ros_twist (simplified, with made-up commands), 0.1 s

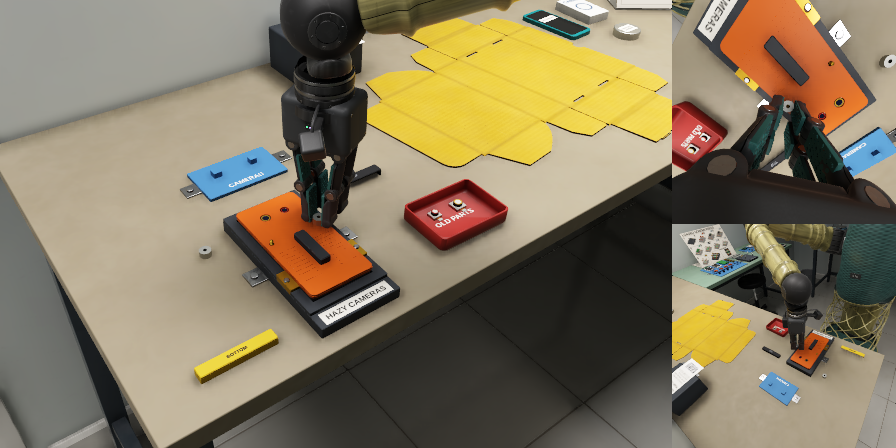R 756 36 49, 0 0 -100, 81 58 0, 13. Base. Camera 205 328 536, 67 -37 -64, -48 -88 1

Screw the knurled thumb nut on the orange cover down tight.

twist: {linear: {x: -0.027, y: -0.001, z: 0.000}, angular: {x: -0.03, y: -0.02, z: -1.92}}
gripper: {position: 0.009}
cmd_vel: {linear: {x: 0.000, y: 0.000}, angular: {z: 0.00}}
